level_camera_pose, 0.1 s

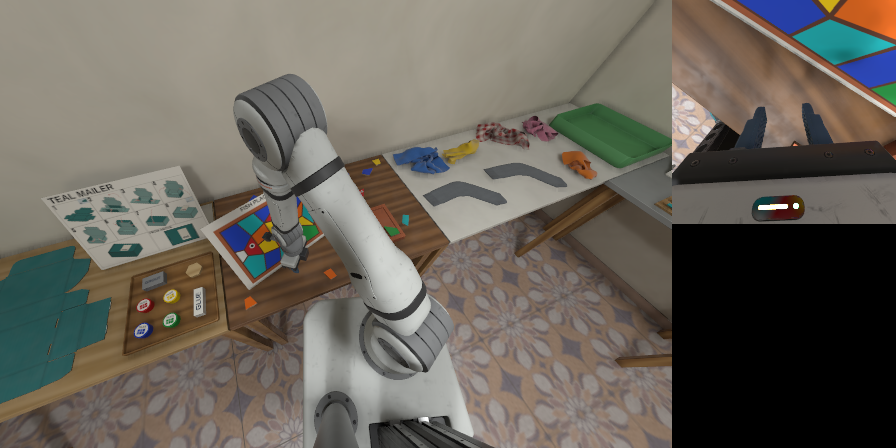R -137 757 340, 0 100 0, 25 0 97, 43. Base. Camera 820, 0 83 56, 100 0 0
R466689335500600500525500597043 B500500500

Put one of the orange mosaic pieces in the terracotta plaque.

R451689325500600500498500600043
